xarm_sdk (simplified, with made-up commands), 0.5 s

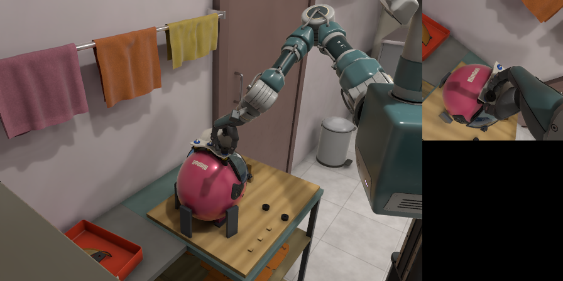R 433 -267 1086, 0 0 -100, 89 -46 0, 32, tips 15 24 124, 24 70 126, 6 71 126, -10 42 57, -23 42 52. Base. Camera 329 646 1639, 14 -86 -50, -99 -16 0
arm.set_servo_cartesian([433.3, -267.1, 1086.4, -179.9, -0.1, 62.3])
arm.set_gripper_position(282)
arm.move_thumb(14.7, 23.6, 124.4)
arm.move_index(23.6, 69.6, 126.1)
arm.move_middle(6.0, 71.4, 125.7)
arm.move_ring(-10.0, 42.4, 57.2)
arm.move_little(-22.6, 41.8, 51.7)
base.move(0.0, 0.0, 0.0)

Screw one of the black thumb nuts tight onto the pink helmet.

arm.set_servo_cartesian([431.6, -267.4, 1086.3, -180.5, -0.5, 109.5])
arm.set_gripper_position(286)
arm.move_thumb(14.8, 23.9, 124.4)
arm.move_index(23.6, 70.9, 125.1)
arm.move_middle(6.0, 71.7, 125.7)
arm.move_ring(-9.8, 39.5, 63.5)
arm.move_little(-21.8, 40.1, 58.0)
base.move(0.1, 0.0, 0.0)
